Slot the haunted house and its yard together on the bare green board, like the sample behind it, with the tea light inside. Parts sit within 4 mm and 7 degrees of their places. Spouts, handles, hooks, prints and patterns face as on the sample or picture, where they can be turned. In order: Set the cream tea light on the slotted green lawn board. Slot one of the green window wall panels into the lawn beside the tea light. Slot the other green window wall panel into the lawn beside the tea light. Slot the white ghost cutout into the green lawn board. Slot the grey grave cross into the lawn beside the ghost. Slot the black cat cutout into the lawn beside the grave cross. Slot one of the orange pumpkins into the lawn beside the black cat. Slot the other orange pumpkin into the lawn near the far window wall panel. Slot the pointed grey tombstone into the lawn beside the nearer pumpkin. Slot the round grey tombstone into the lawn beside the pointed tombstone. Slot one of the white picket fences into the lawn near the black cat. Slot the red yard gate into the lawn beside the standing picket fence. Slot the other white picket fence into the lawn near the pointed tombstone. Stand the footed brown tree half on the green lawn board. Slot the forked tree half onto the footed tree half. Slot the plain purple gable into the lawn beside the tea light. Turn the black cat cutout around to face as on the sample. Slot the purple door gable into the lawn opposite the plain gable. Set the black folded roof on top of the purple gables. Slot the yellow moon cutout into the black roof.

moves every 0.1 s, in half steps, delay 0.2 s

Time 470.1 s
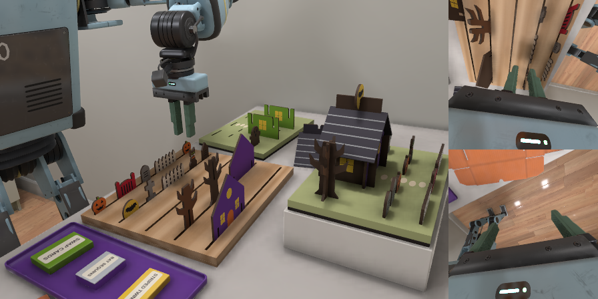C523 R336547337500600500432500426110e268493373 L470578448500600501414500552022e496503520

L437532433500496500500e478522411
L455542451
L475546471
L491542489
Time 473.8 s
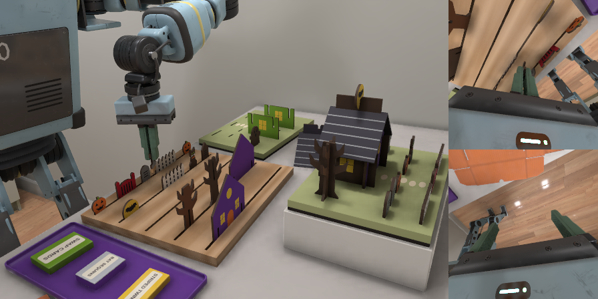C523 R336547337500600500432500426110e268493373 L454586446500600500400500505004e494510506

L517488580502422500500
L524490577500422500500
L530492574500422500500
L532494570500422500500e486494593
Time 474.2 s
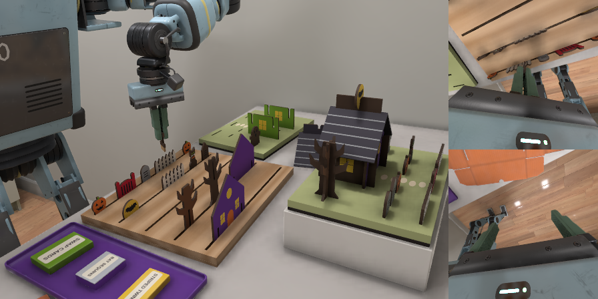C523 R336547337500600500432500426110e268493373 L457583464500600500414500448004e496509525

L539496567502424500500e480492588
L545496561502424500500e476496588
L552498558500422500500e471498581
L558502555500422500500e469498575
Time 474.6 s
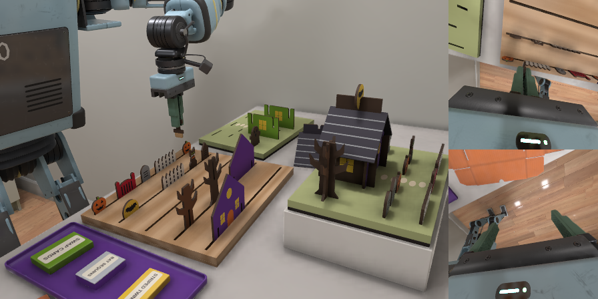C523 R336547337501600500432500426110e268493373 L466581479500600501458500409004e493508546

L565502549500424500500e469498565
L569504546500424500500e472496553
L572508544500424500500
L574512542500424500500
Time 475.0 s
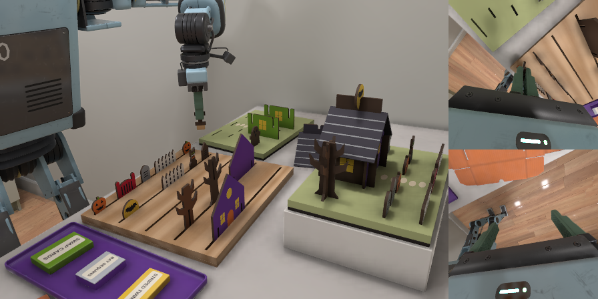C523 R336547337501600500432500426110e268493373 L479581490499600500516500401004e486508563

L574516536500428498500
L569524532500436500500
L552530524500452500500
L534534516500470498500
